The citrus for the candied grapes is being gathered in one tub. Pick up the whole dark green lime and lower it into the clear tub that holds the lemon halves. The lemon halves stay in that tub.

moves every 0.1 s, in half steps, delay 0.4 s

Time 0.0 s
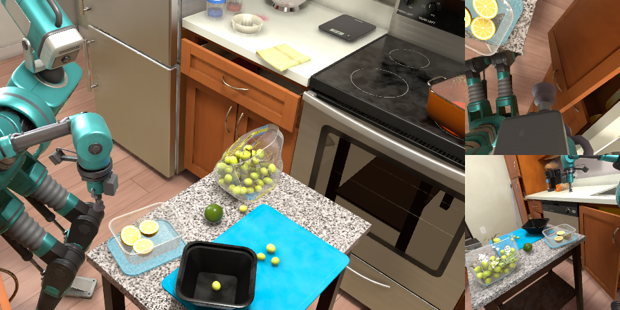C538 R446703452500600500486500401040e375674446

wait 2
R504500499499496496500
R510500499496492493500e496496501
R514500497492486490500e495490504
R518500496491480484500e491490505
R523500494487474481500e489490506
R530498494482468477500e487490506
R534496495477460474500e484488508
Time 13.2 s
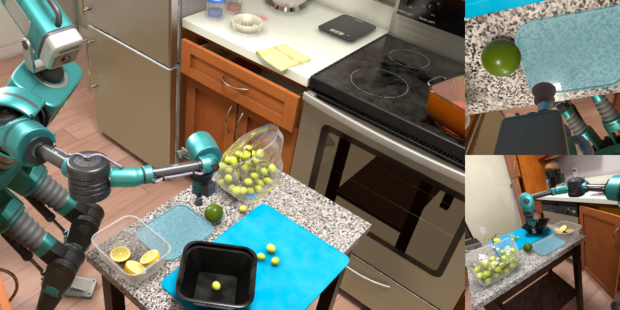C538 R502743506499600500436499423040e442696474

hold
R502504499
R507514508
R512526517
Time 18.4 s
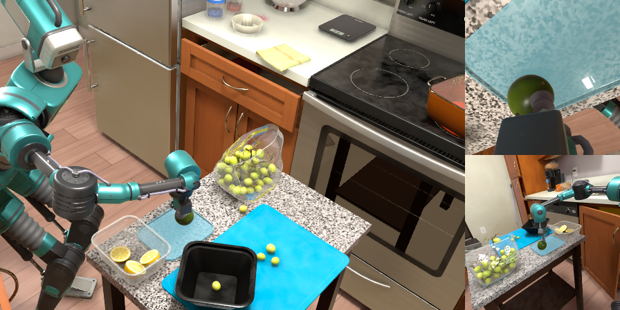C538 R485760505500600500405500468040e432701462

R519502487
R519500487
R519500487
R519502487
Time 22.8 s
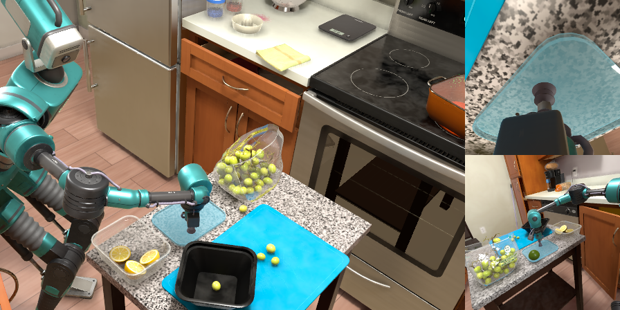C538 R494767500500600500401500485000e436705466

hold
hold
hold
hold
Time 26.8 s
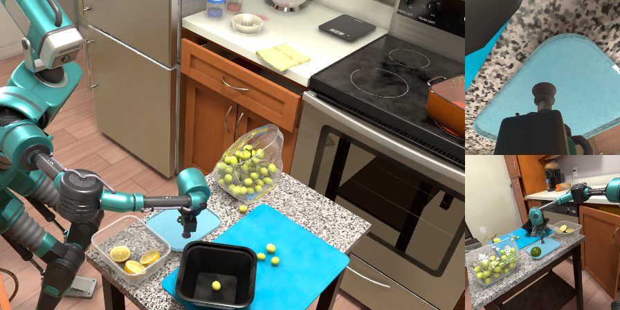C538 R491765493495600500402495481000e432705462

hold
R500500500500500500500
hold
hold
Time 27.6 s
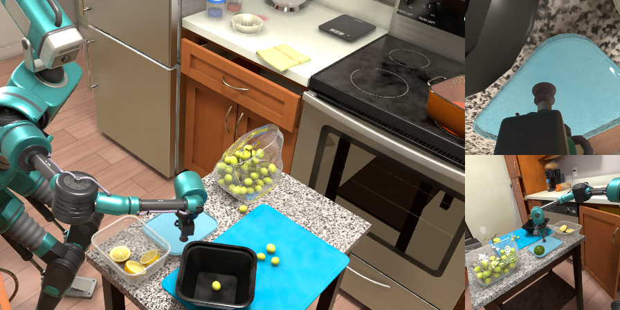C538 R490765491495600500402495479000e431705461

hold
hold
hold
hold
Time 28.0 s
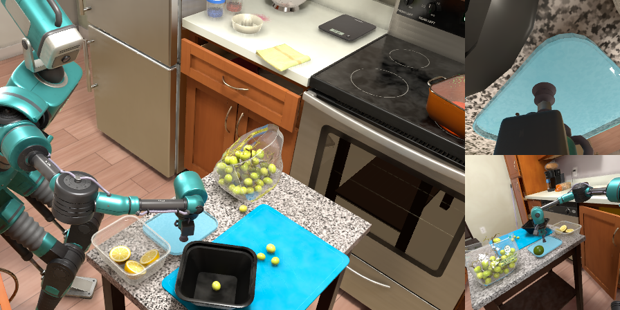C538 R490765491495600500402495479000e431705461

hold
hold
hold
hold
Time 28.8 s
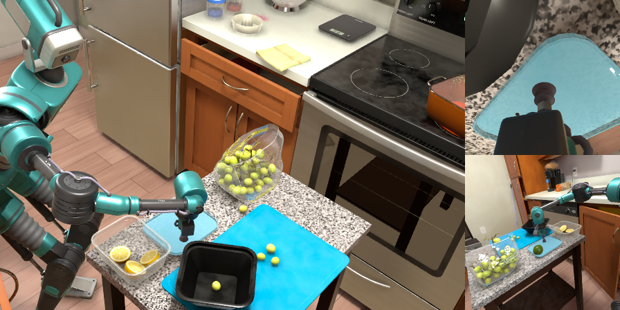C538 R490765491495600500402495479000e431705461

hold
hold
hold
hold
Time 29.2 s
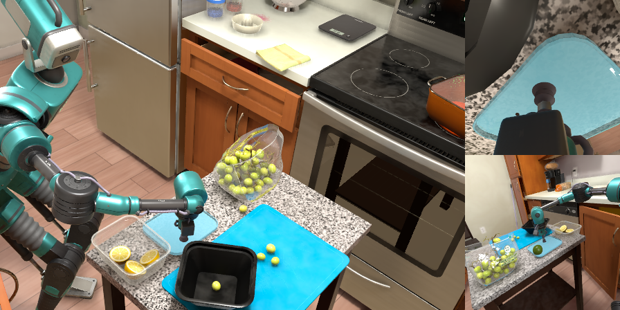C538 R490765491495600500402495479000e431705461

hold
hold
hold
hold
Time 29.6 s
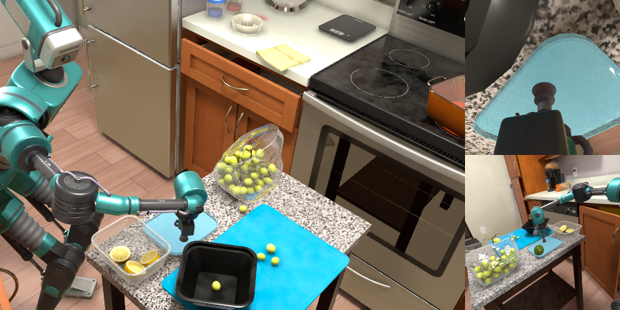C538 R490765491495600500402495479000e431705461

hold
hold
hold
hold
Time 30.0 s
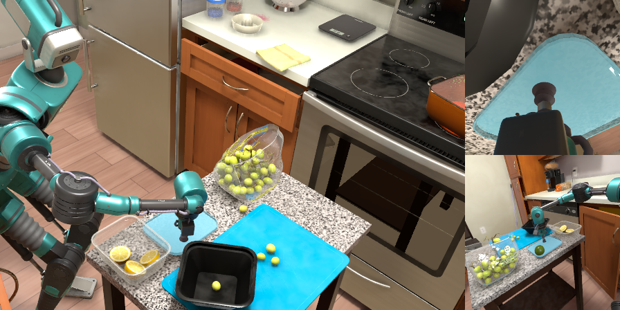C538 R490765491495600500402495479000e431705461

hold
hold
hold
R500502500501500497500
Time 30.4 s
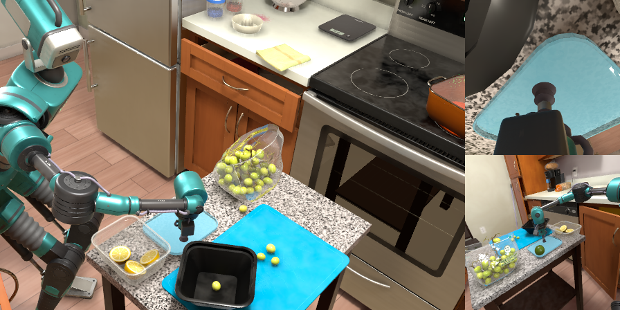C538 R490765491495600500402495479000e431705461

R500504500501500496500
R500506500500500494500
R498506501500500494500
hold
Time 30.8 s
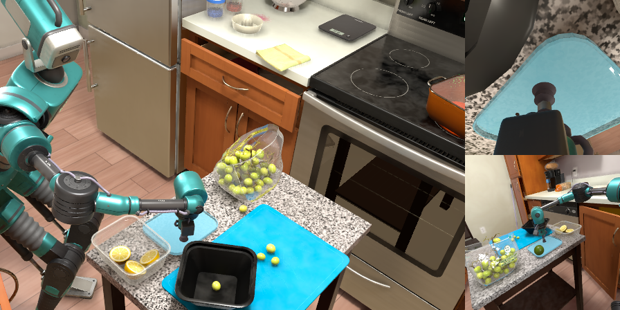C538 R490765491496600500402496479000e431705461

hold
hold
hold
R502500499499500498530
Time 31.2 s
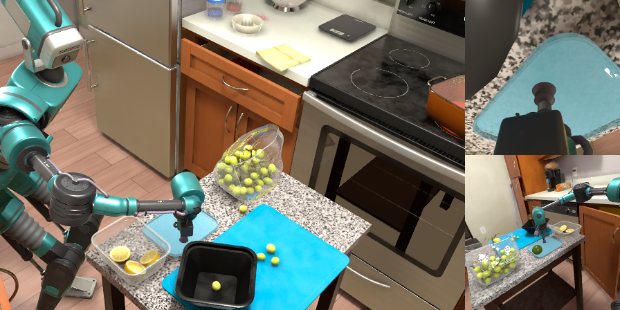C538 R490766491499600500402500479000e429705459

hold
R500500500500500500500
hold
hold
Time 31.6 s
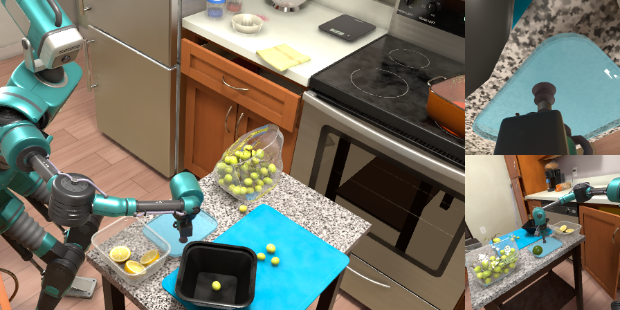C538 R490766491500600500402500479000e429705459

R499490503
R496474506
R480472530
R461482561e503482501
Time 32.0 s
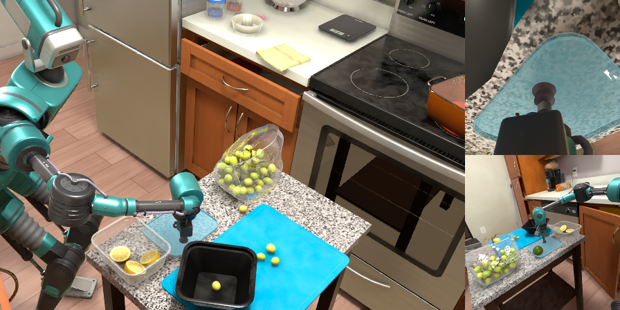C538 R490766491500600500402500479040e429705459

R449490582
R444496590
R454500589
R468502587
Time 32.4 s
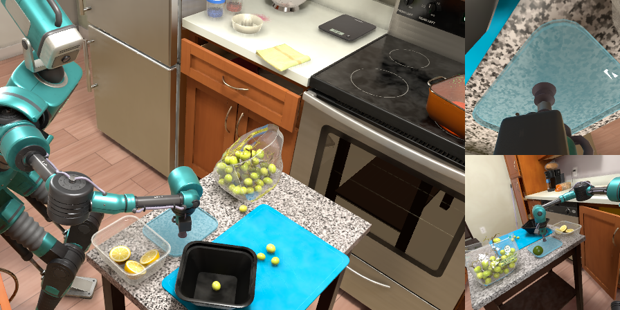C538 R487762496500600500402500479040e429702459

R489506580
R508510567
R520510542
R523506513
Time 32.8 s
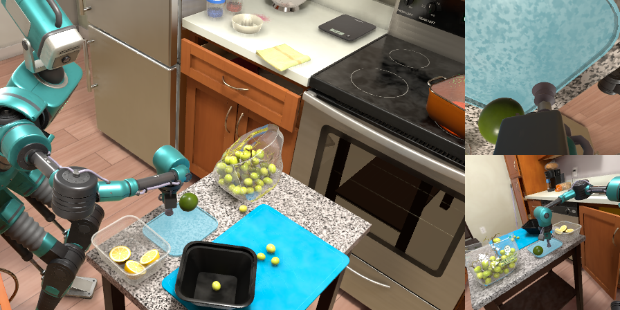C538 R476761518500600500402500479040e434701464

R522502495
R521500487
R520500483
R518500484
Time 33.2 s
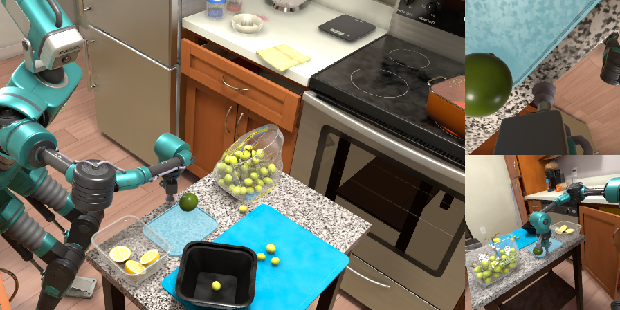C538 R479763527500600500402500479040e440703471

R518500484
R520500485
R520500485
R518500485
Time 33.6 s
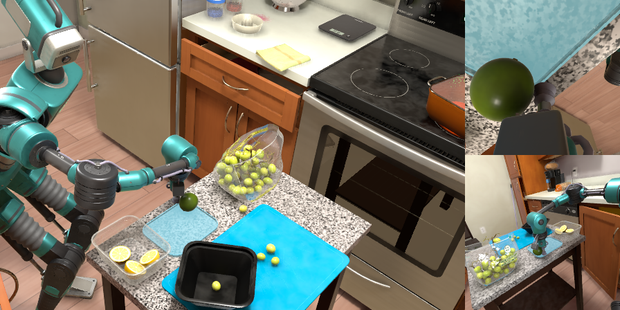C538 R483763524500600500402500479040e440703471

R518500484
R518500484
R518500485
R518500485
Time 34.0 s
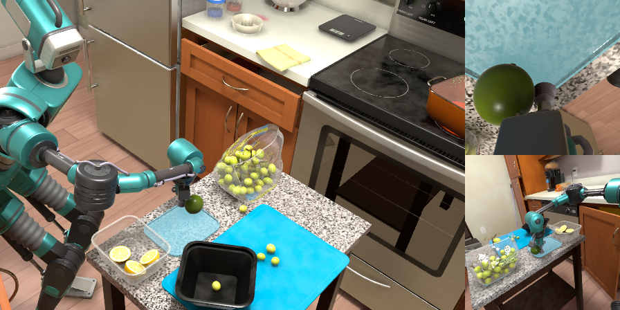C538 R487763521500600500402500479040e440704471

R518500485
R518500484
R516502484e501494502
R514502485
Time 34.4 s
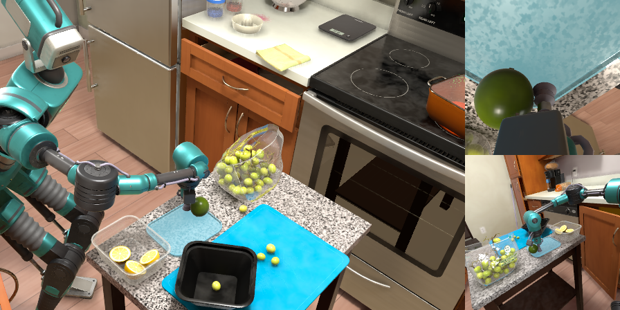C538 R491763518500600500402500479040e440704471

R512500485
R512502485
R510502486
R509502489
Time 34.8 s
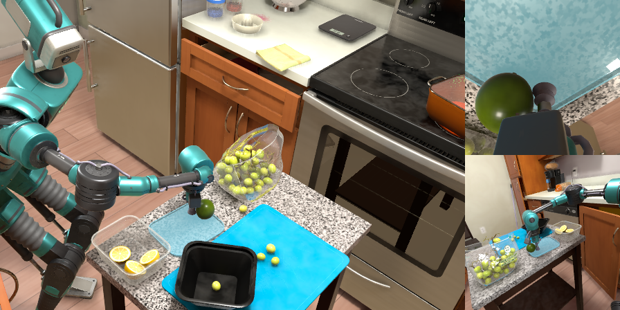C538 R495763514500600500402500479040e441704472

R506500492
R503500497
hold
hold
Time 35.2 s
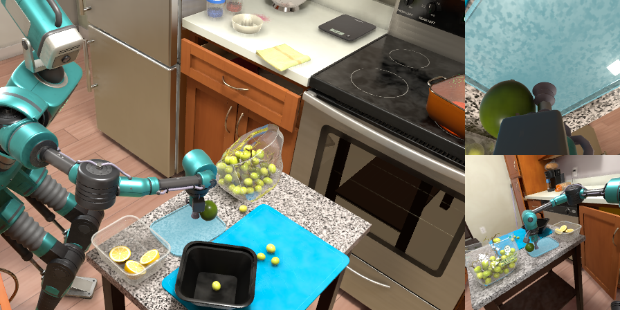C538 R497764511500600500402500479040e441704472

hold
R494500506500494500500
R487498517500490500500
R487496530500486500500
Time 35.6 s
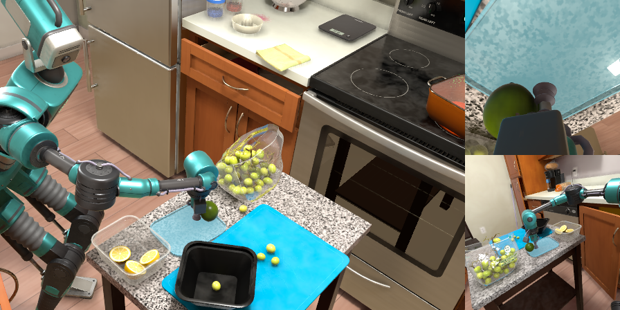C538 R498764510500600500402500479040e441704472

R492498539500486500500
R504498543500492500500
R513500540
R517500520
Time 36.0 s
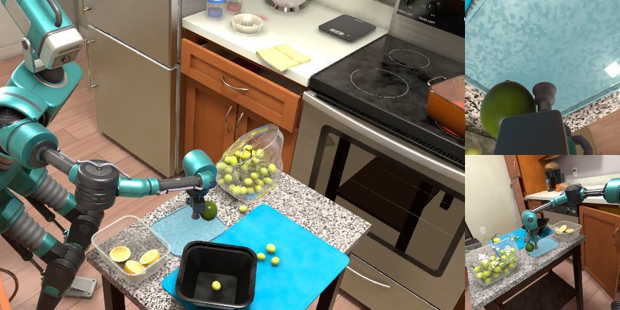C538 R496763513500600500404500474040e441704472

R518500496500502500500
R516500486500506500500
R514500485500510500500
R512500485500512500500
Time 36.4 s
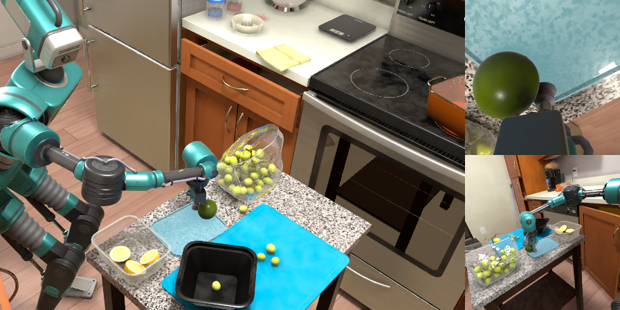C538 R497763521500600500405500469040e444704477

R512500485500514500500
R512502485500514500500
R514502485500512500500
R514500485500512500500
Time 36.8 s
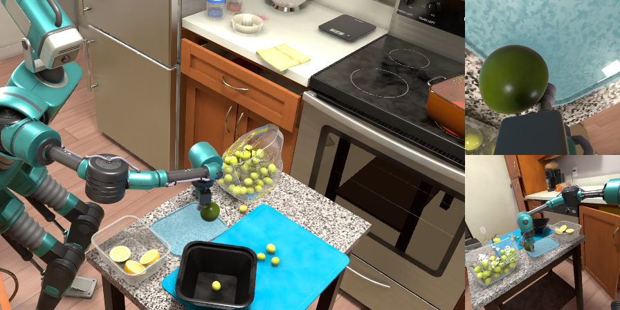C538 R501763518500600500404500474040e445705478

R512500485500514500500
R512500485500514500500
R512500485499512498500
R503500484499508498500
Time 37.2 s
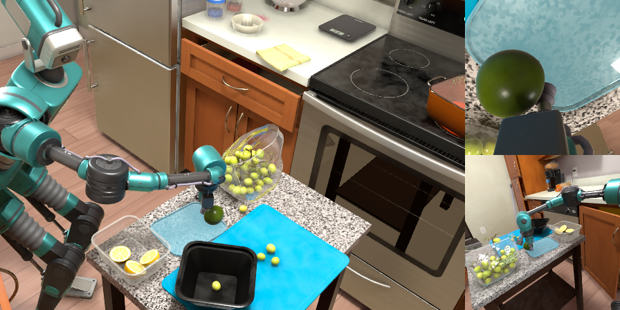C538 R504763515500600500401500483040e445705479

R491502480500504500500
R486504477
R487506479
R491506480
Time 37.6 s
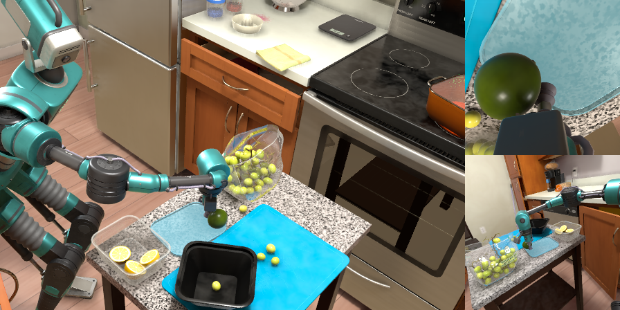C538 R506763512500600500400500493040e445705478

R496506480500500500460
R499506479
R500506481
R501508489
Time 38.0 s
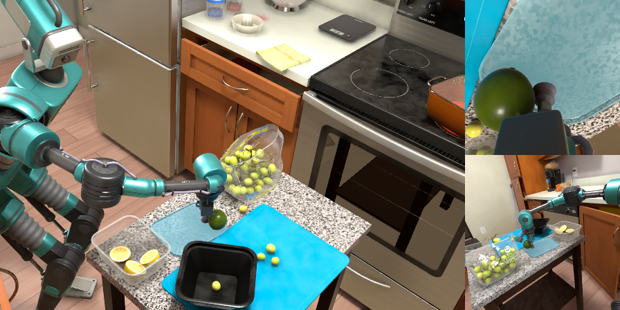C538 R503764507500600500400500494040e442706474

R501510496
hold
hold
hold
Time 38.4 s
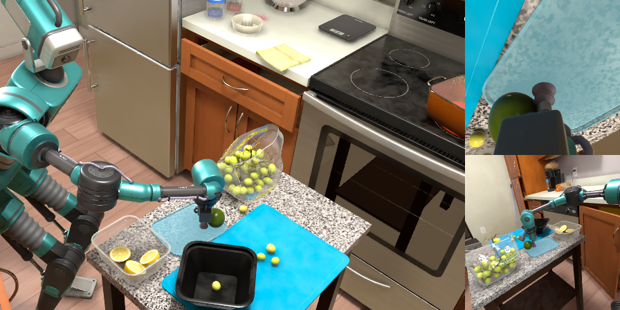C538 R503766503500600500400500494000e441706472

hold
hold
hold
hold
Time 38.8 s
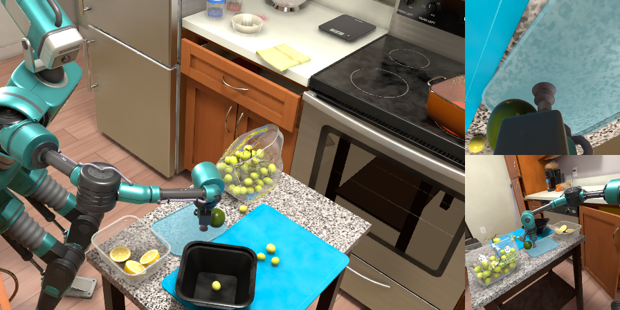C538 R503767503500600500400500494000e441707473

hold
hold
hold
hold
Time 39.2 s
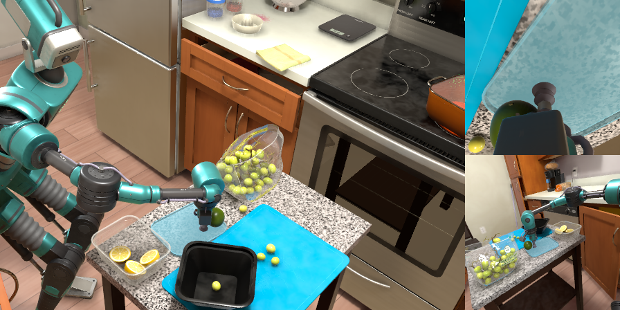C538 R503767503500600500400500494000e441707473

hold
hold
hold
hold
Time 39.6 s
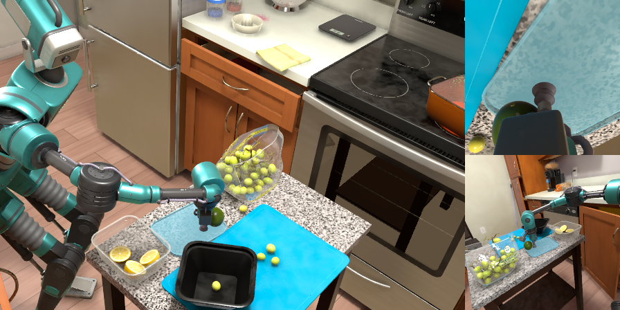C538 R503767503500600500400500494000e441707473

hold
hold
hold
hold
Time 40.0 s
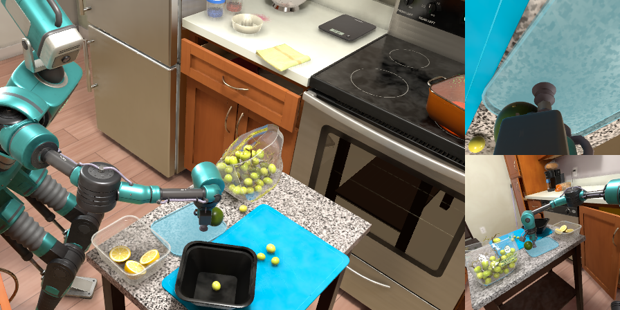C538 R503767503500600500400500494000e441707473

hold
hold
hold
hold
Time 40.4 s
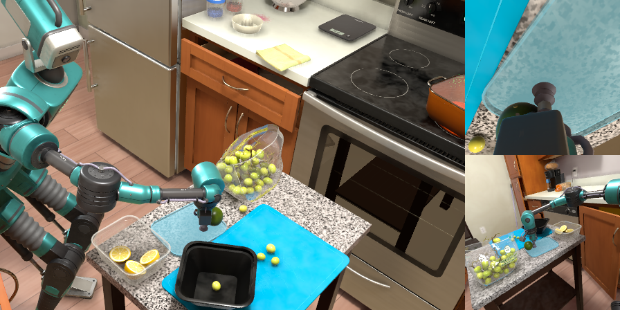C538 R503767503500600500400500494000e441707473

hold
hold
hold
hold
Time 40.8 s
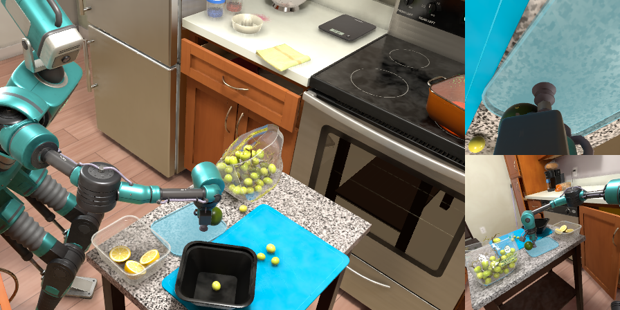C538 R503767503500600500400500494000e441707473

hold
hold
hold
hold
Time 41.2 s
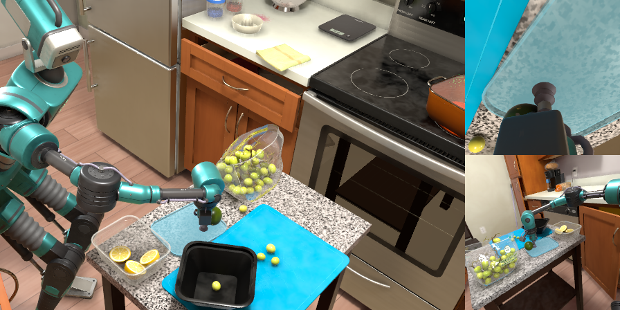C538 R503767503500600500400500494000e441707473

hold
hold
hold
hold
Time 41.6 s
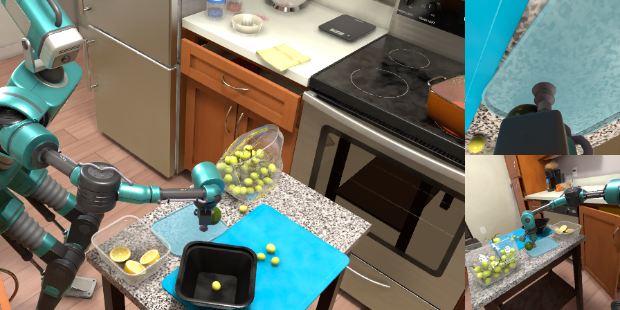C538 R503767503500600500400500494000e441707473

hold
hold
hold
hold
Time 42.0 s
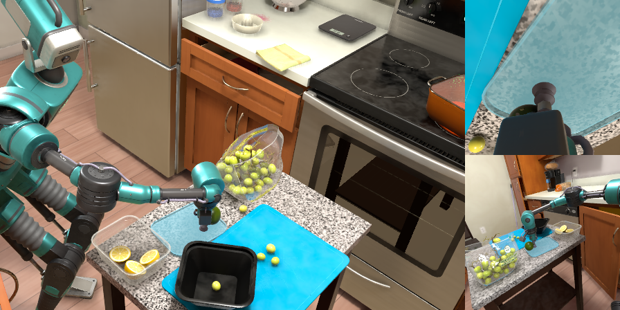C538 R503767503500600500400500494000e441707473

hold
hold
hold
hold
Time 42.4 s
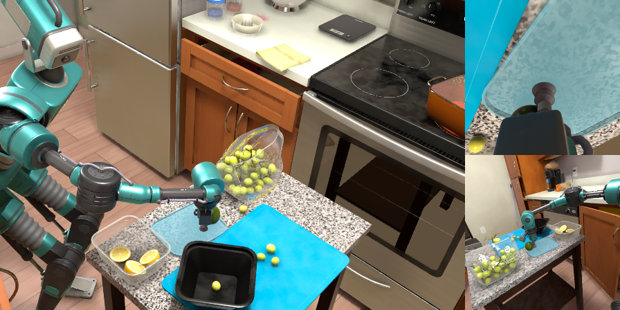C538 R503767503500600500400500494000e441707473

hold
hold
hold
hold
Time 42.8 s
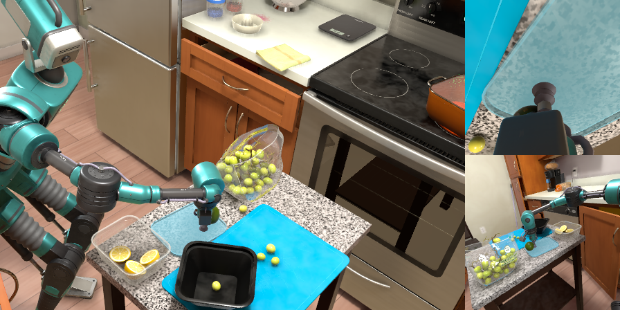C538 R503767503500600500400500494000e441707473

hold
hold
hold
hold
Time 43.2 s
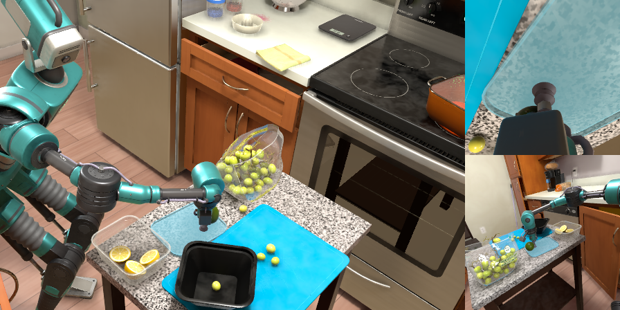C538 R503767503500600500400500494000e441707473

hold
hold
hold
hold
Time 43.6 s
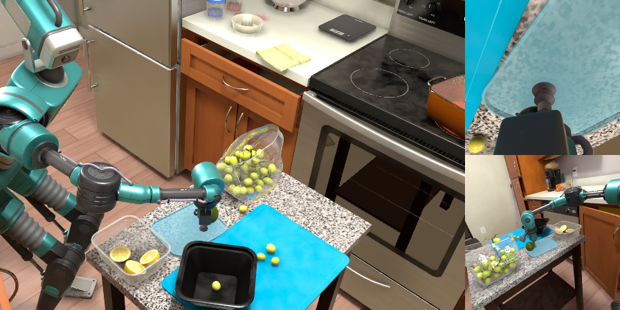C538 R503767503500600500400500494000e441707473

hold
hold
hold
hold
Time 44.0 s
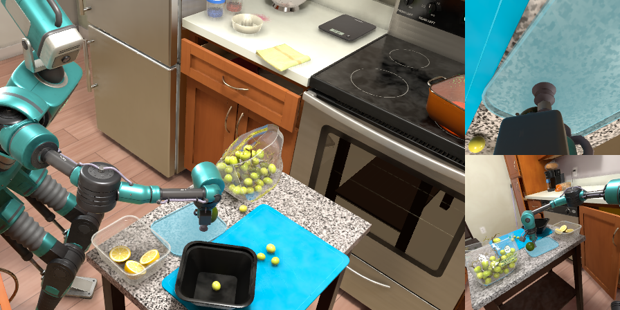C538 R503767503500600500400500494000e441707473

hold
hold
hold
hold
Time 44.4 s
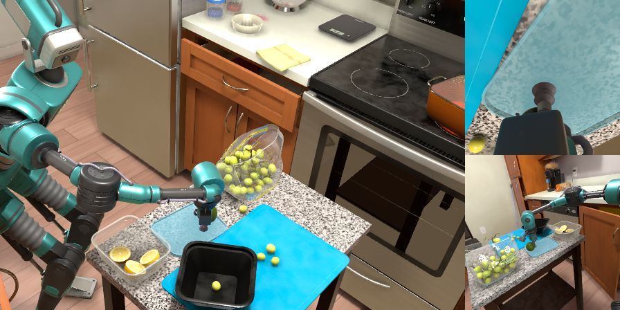C538 R503767503500600500400500494000e441707473

hold
hold
hold
hold
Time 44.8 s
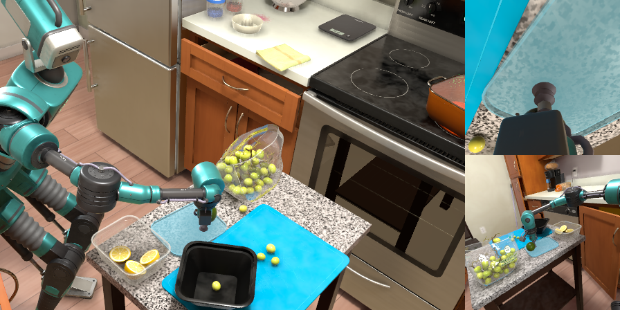C538 R503767503500600500400500494000e441707473

hold
hold
hold
hold
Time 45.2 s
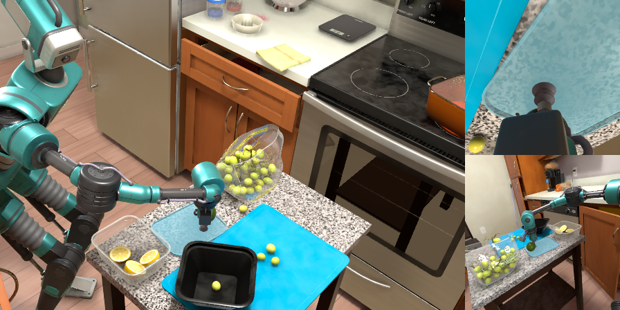C538 R503767503500600500400500494000e441707473

hold
hold
hold
hold
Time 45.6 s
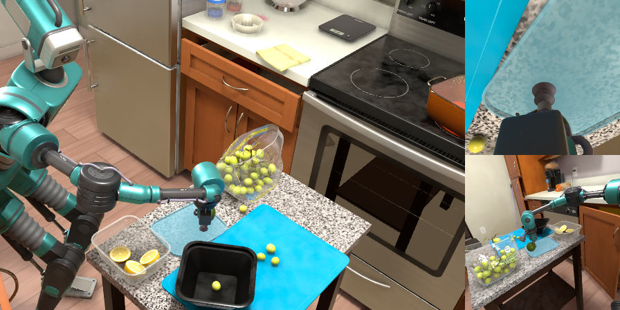C538 R503767503500600500400500494000e441707473

hold
hold
hold
hold
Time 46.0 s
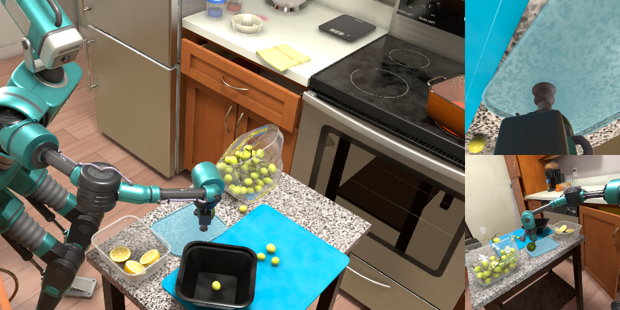C538 R503767503500600500400500494000e441707473

hold
hold
hold
hold
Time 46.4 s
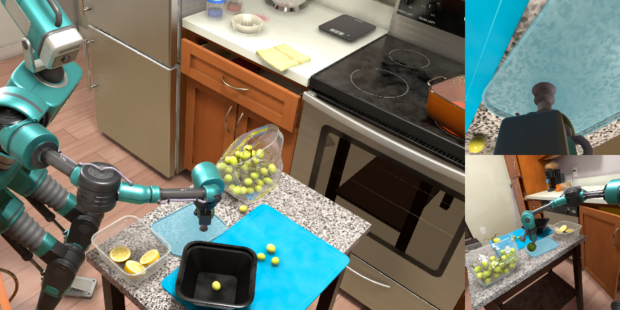C538 R503767503500600500400500494000e441707473

hold
hold
hold
hold
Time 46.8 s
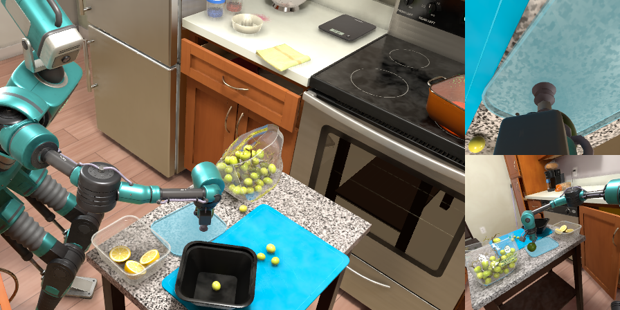C538 R503767503500600500400500494000e441707473

hold
hold
hold
hold
